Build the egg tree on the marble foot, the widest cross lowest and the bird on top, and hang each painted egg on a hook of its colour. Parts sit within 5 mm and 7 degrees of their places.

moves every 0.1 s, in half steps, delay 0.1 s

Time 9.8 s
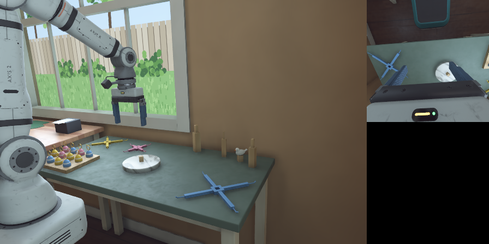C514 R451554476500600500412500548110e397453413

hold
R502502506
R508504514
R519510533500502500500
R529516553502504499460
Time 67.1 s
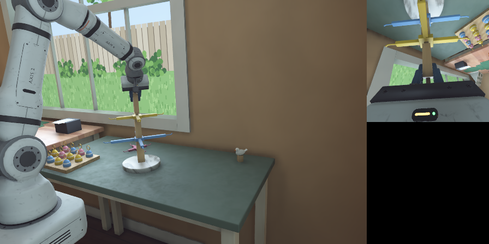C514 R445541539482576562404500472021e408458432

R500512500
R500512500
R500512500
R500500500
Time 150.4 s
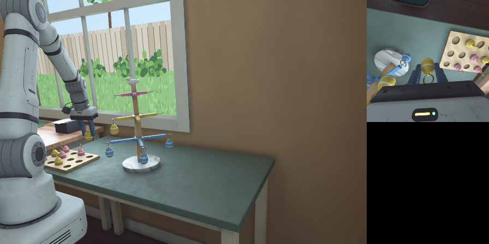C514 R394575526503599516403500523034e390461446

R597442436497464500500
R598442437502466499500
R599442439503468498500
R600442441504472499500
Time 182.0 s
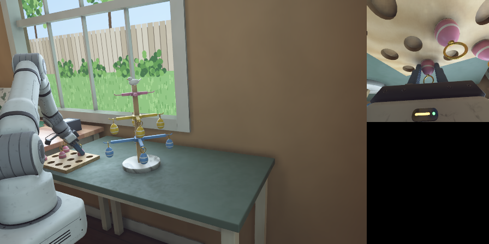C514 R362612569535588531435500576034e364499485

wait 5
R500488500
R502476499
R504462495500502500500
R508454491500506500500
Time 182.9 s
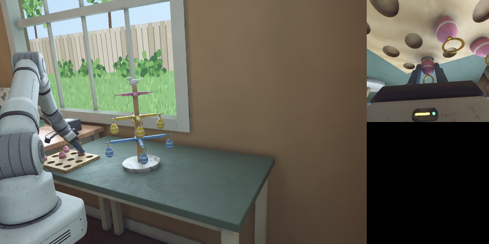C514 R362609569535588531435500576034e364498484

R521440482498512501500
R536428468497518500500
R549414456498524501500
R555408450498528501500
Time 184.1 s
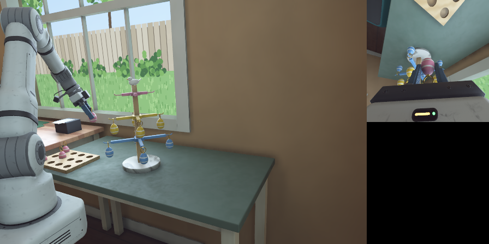C514 R395557542546588507485500599034e381467456

R580426451500524500500
R578434455497522500500
R569450462499518498500
R557464470499514498500
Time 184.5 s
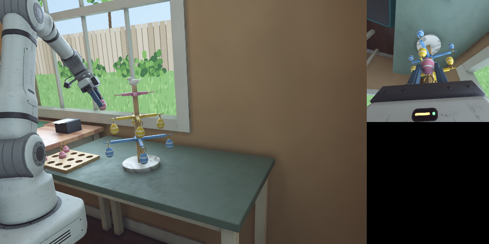C514 R411543532546589499502500600034e388462446

R542480479
R527492490500504500500
R512498496
hold
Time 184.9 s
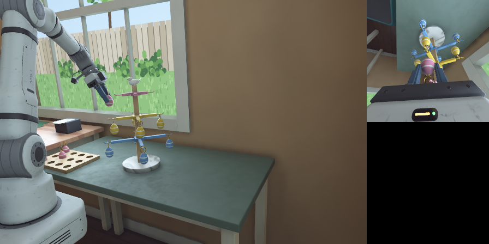C514 R419539528546589496507500600034e391460442

R500500500
hold
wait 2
R509502498
R519506499
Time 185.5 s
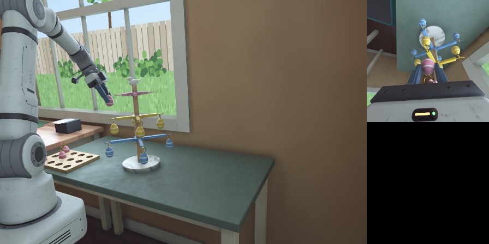C514 R419539528546588497507500600034e391460442

R527510500
R530514503
R531514505500500497500
R529514506
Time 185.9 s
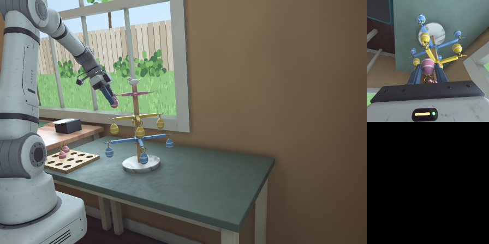C514 R425542528546588496507500600034e393460443

R525516507
R518514504500498500518
R510508503
hold
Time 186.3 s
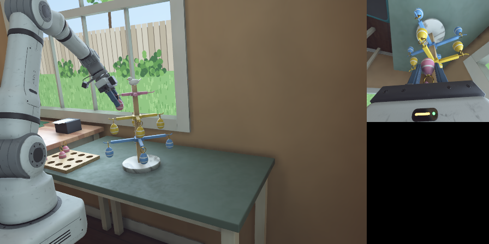C514 R430545530547588497506500600037e394461445

hold
R500500500
hold
hold
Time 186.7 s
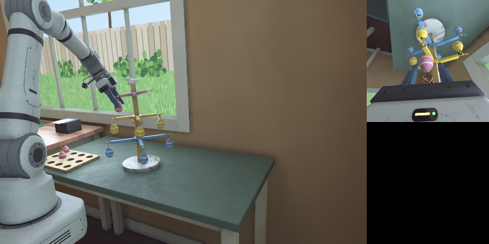C514 R430545530547588497506500600052e394461445

hold
R500498500
R496488501
R488478501
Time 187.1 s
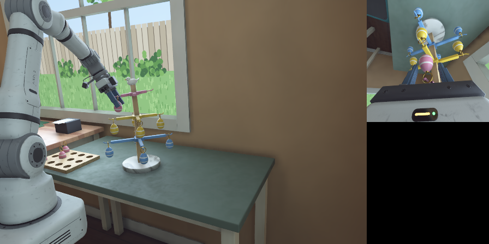C514 R430545530547588497506500600052e394461445

R478462501
R472454503
R469460505
R465476506498496501500
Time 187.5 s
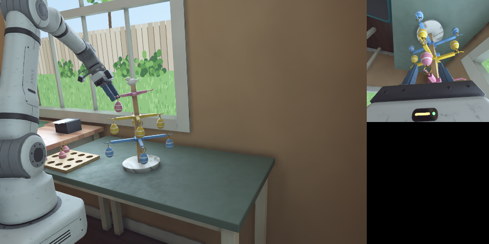C514 R425537530547588497506500600052e393460443

R447494512500490503500
R424508519500484503500
R402526525500478503500
R390540529500474503500
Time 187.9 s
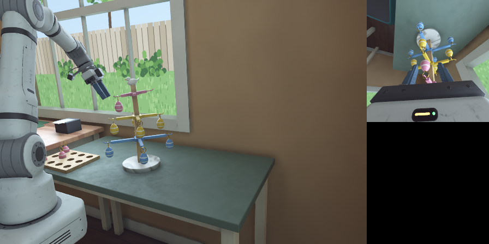C514 R412536533546589501498500600052e390460443

R388554530500474503500
R393564530501476502500
R403578530501478502500
R411586528501482502500
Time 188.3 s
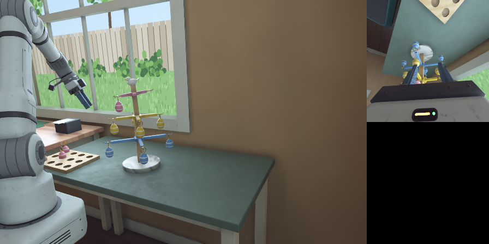C514 R389548539545589509480500598052e383463448

R414592529501484502500
R411590528500484503500
R407586529500482503500
R404580531500480503500
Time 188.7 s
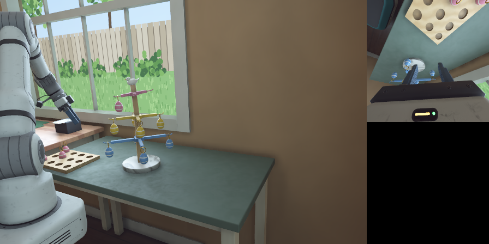C514 R371567545542589514468500595052e374470458

R402578533500476503500
R403578534500472500500
R408576533502470499500
R412570533503470498500
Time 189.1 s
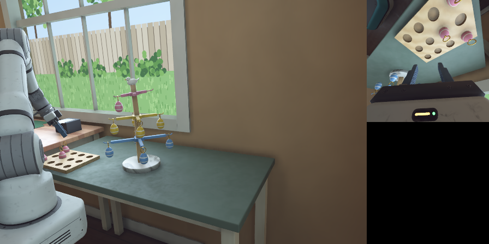C514 R350583552539590521452501588052e362480467

R427558526503474498500
R443546520502478499500
R461530514503484500500
R474516509503490500500
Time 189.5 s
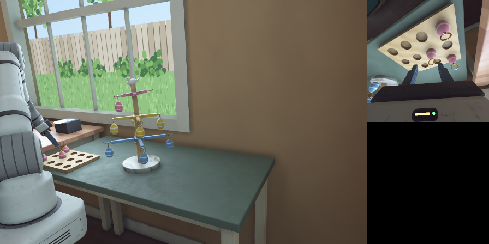C514 R336595556537589529437501578052e353490473

R490508503
R498502501
hold
hold
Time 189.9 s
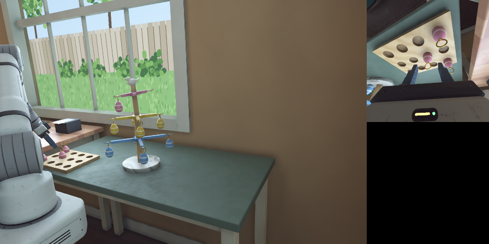C514 R334596557536588531435500576052e351492474

hold
R504508502
R508518507
R514536512
R520550517
